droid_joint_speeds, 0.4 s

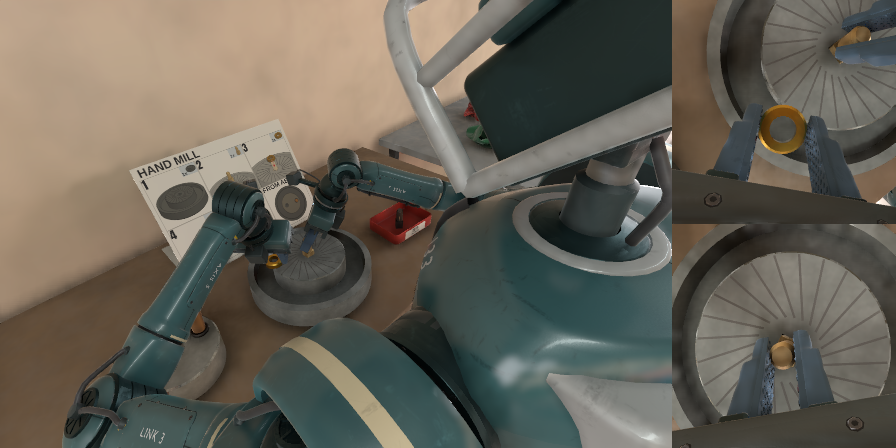R joints 54 23 -52 100 -128 88 14, 519 -39 118, 32 31 -89, 69 -72 -1, 17. L joints 59 29 -54 108 -121 91 20, 490 59 153, 32 -31 -90, -69 -72 0, 34. Torso joints 379. Base. Camera -28 276 624, 65 -48 -59, -62 -78 -6

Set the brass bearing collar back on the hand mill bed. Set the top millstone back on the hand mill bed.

[-0.04, 0.01, -0.02, -0.01, -0.03, -0.05, -0.01, 0.99, 0.00, 0.00, 0.00, 0.00, 0.00, 0.00, 0.00, 1.00, 0.001, 0.000, 0.000, 0.000]
